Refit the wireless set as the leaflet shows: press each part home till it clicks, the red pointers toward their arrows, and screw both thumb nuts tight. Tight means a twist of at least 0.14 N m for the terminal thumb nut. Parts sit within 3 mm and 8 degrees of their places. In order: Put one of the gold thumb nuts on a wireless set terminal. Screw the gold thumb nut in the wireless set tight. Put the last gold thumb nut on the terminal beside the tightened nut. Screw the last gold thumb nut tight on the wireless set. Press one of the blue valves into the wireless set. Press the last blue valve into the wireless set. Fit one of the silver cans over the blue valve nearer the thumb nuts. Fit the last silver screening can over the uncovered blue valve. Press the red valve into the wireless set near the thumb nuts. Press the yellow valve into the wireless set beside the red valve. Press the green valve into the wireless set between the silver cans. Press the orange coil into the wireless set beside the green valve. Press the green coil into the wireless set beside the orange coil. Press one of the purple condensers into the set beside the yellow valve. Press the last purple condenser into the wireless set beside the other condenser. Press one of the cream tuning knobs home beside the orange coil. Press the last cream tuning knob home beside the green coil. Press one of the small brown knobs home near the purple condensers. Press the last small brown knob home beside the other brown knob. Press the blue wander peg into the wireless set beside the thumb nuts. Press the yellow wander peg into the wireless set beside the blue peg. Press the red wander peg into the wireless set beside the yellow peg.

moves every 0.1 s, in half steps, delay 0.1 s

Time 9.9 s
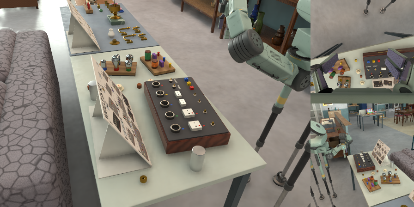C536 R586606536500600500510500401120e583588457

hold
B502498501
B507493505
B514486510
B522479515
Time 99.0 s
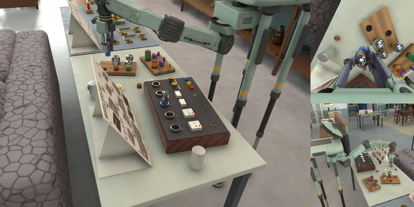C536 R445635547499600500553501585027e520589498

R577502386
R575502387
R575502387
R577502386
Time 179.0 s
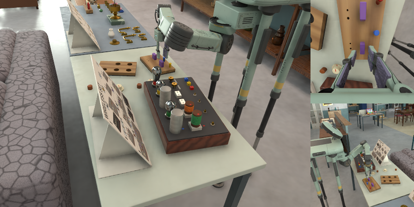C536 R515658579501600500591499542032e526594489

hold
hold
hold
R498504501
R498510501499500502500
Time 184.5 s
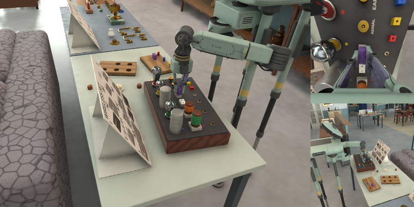C536 R531653486500600500597500523015e619603469

hold
hold
R500500500501500498514
R500500500501500498510
hold
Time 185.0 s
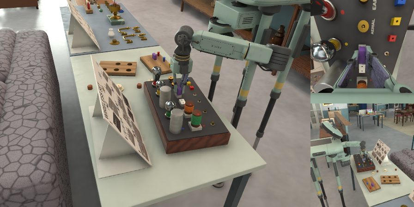C536 R531653486500600500597500523017e619603469

hold
R500496500499500502507
R500486500
R499472502500500500500
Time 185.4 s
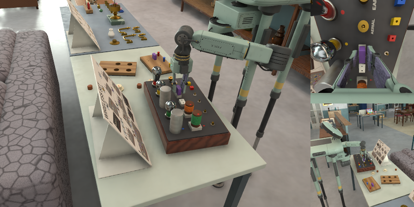C536 R531652486500600500597500523031e619603469

R498458506
R494452521
R487462550501498498500
R481476582501496498500
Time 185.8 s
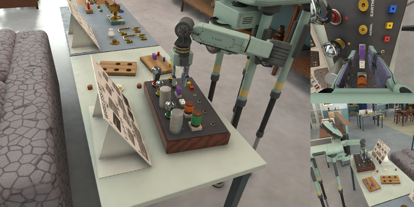C536 R530643491500600500597500524032e616597469

R475492609500494500500
R472498623502494501500e428450498
R469500633502494501500e403466491
R470500629502494501500e385482490
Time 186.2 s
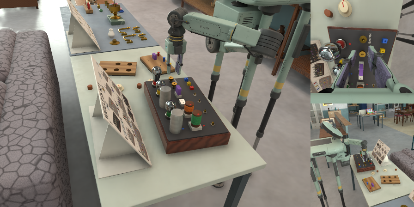C536 R525642516501600500596500528032e600588468

R472502631502494501500e364498491
R471500633502494501500e343506500
R471500633502494501500e331514516
R469500633502494501500e336502535
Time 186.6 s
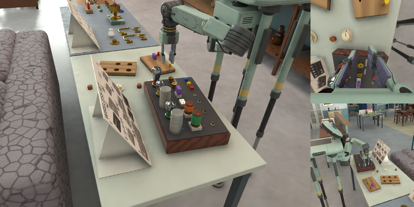C536 R519642543500600499595500532032e569588469

R469500633502494501500e337504554
R469500633502494501500e335516570
R470502629502494501500e356506584
R470510631502494501500e367510596
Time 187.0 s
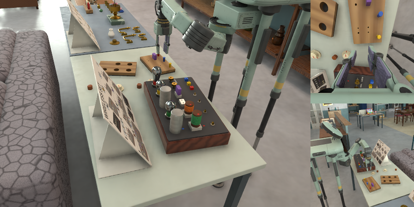C536 R512642570501600499593499536032e536588483

R469526633502494501500e380512609
R471546625502494501500e402512607
R474564609502494501500e423512598
R480568584
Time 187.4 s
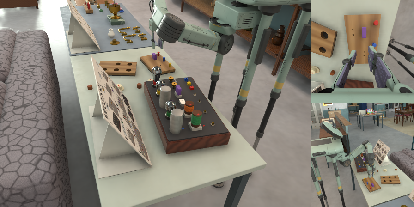C536 R507649593501600499592499540032e518589501

R489554549503498503500
R494534521
R497516503
hold
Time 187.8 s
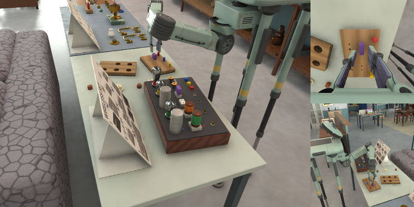C536 R505658602500600500591500541032e510592512

R498500499500500500500
hold
hold
R500506500
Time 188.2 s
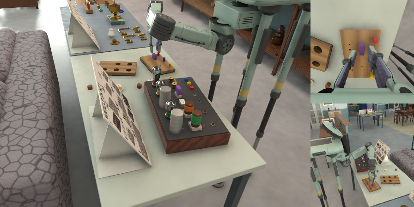C536 R505658602500600500591500541032e510592512

R500512500
R498530499500498500500
R498546499
R498546499
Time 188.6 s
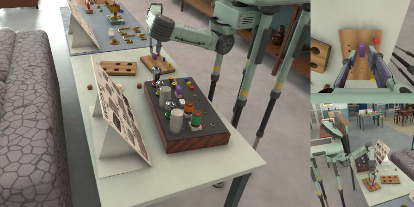C536 R505663602500600500591500542032e510594512

R500534500500500500475
R500516500
R500506500
hold
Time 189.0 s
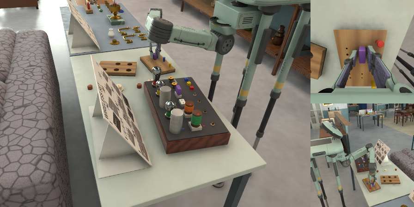C536 R505669602500600500591500542023e508597512

hold
hold
hold
hold
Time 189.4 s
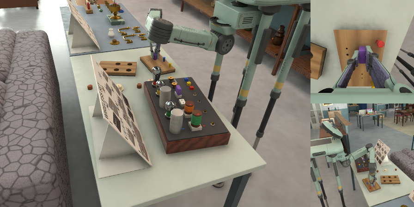C536 R505669602500600500591500542015e508597512

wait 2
R500490500
R500476500
R500456500
R501438496
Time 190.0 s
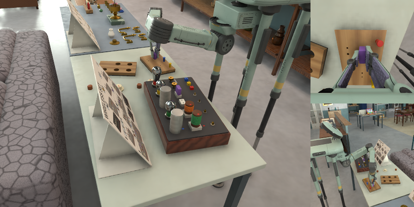C536 R505667602500600500591500542015e509596512

R503426482
R508422461500502500500e523498460
R517420426500504500500e535520431
R524424395498504499500e557516408
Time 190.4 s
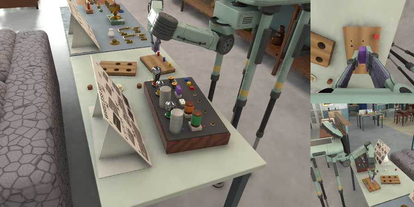C536 R506650596500600501591500541015e515593503

R529430373499506498500e590494393
R530444369499506498500e604496395
R532464364498506499500
R532482364498506499500e632510406
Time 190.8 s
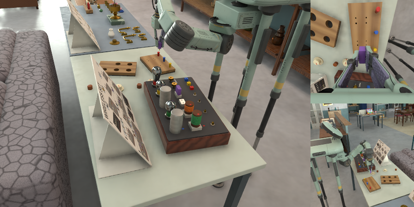C536 R511638574499600501593500538015e530593486

R530494363497506497500e648504415
R531498365497506497500e658500432
R531502367499506498500e664500450
R532502364498506499500e674496467
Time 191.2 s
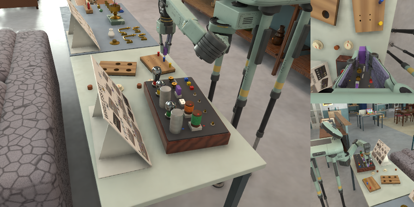C536 R517635546500600501594500534015e559596469

R531500365498506499500e665496485
R531500365e655496501
R530500363498504499500e643492515
R532502364498506499500e626492525
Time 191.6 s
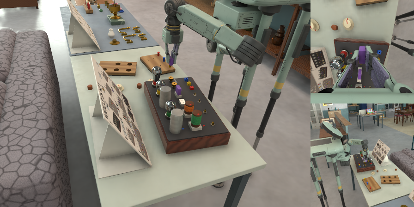C536 R524635519500600501595500530015e593596464

R531500367498506499500e601496526
R531502367498506499500e585488531
R528506369498506499500e566498524
R528516377e548512515
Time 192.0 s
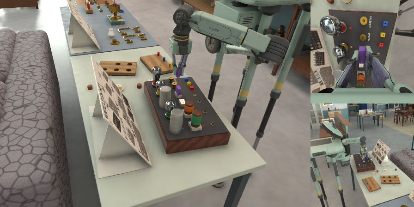C536 R531635488500600501597499525015e619595471

R520542406498504499500e536506514
R514564440e526504511
R506562469496502501500e515514504
R501546488
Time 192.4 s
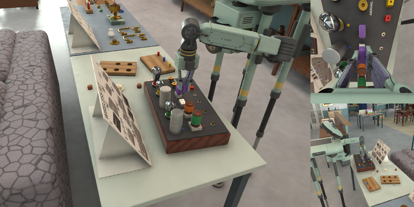C536 R535643472501600501597499523015e624596472

R501524498
R499510502
hold
hold
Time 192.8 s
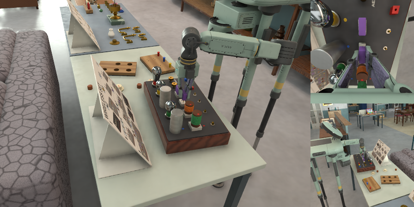C536 R535649470500600500597500523015e625599472

hold
R500502500
R499506502
R499510502
R500512500
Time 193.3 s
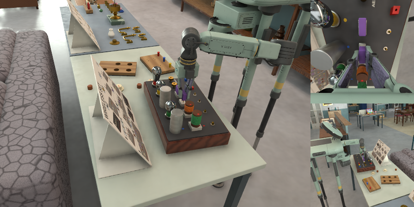C536 R535649470500600500597500523015e625599472

R500512500
R500510500
R500510500
R500512500
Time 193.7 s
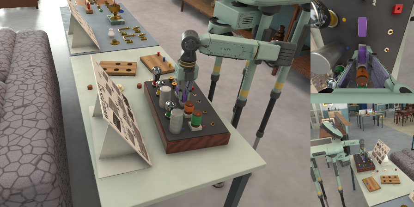C536 R535652470500600500597500523015e625600472

R500512500
R500510500
R499506502
R499500502
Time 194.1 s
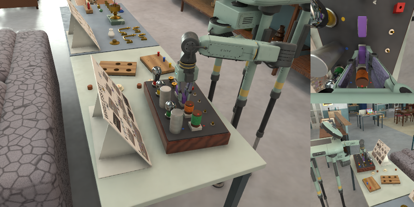C536 R535653470500600500597500523015e625601472

hold
hold
R500500500500500500514
R500500500500500500510
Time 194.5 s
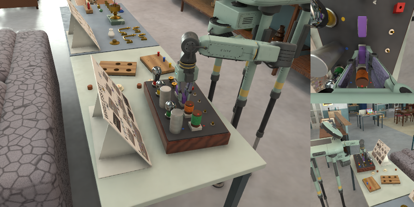C536 R535653470500600500597500523016e625601472

hold
hold
R500492500500500500527
R499472502
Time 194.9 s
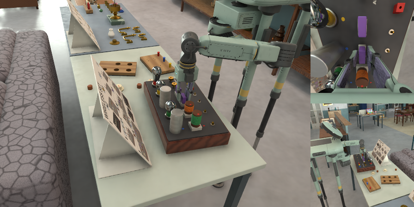C536 R535653470500600500597500523026e625601472

R497444505
R489414518
R479400540
R465402569
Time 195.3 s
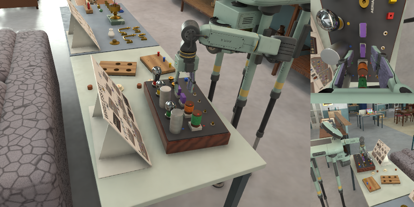C536 R534640473500600500597500523051e623596473

R453424591e439452494
R446458604e424476482
R445486606e418484483
R444498609e407498478
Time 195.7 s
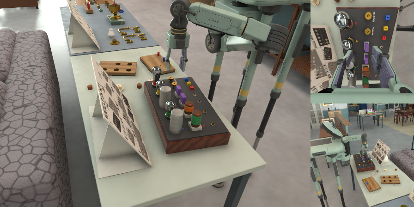C536 R524626492500600499597500523052e611586472

R444504609502500501500e403494485
R444514609
R443532607e391498496
R445562606e380524491
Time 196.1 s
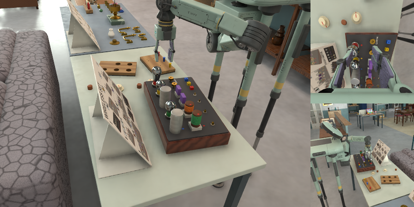C536 R513628514501600499597500523052e591583469

R446588604e370550491
R453600591e388546500
R466604568
R481604541
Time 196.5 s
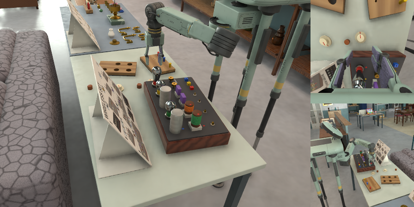C536 R502646534501600499597499523052e566590469

R492590516
R499568504
R500542500
R501518498
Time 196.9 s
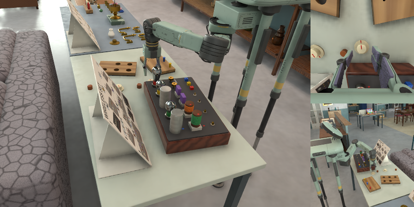C536 R500664538500600500597500523052e558597469

hold
hold
hold
R500504500
R500512500
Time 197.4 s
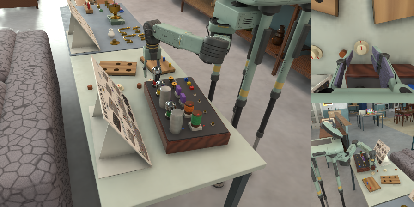C536 R500664538500600500597500523052e558597468

R499530498
R499544496
R499544498
R498534499500500500469
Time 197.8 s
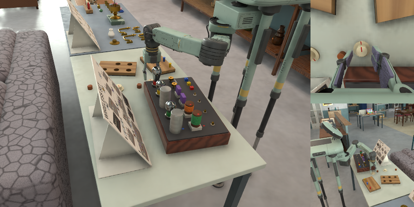C536 R500671537500600500597500523052e557601468

R500518500
hold
hold
hold
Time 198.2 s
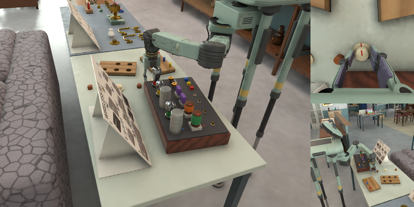C536 R500674537500600500597500523036e557602468

hold
hold
hold
hold
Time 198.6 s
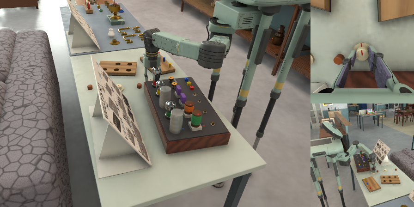C536 R500674537500600500597500523032e557602468

hold
R500478500
R500454500
R501422498
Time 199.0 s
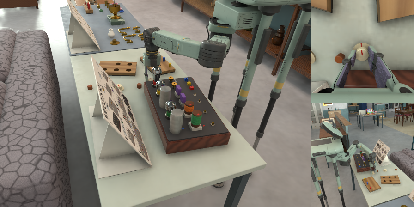C536 R500671537500600500597500523032e557601468

R501400498
R501388496500498500500
R507384489500494500500
R523388467501484498500
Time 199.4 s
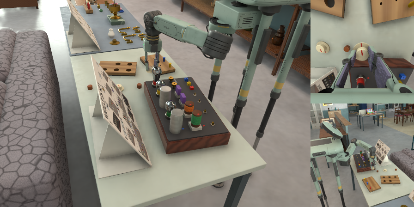C536 R500651537499600500597501524032e561592469

R540388440501470498500
R559406418501458498500
R569428402501450498500
R575460396501446498500
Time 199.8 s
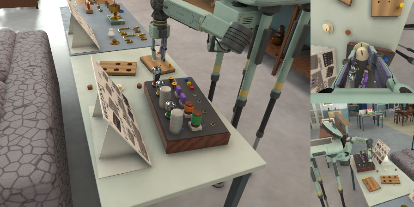C536 R510629523499600500589500546032e576585469

R573486395501446498500
R573500395499444498500
R575506396499444498500
R575516394499444498500
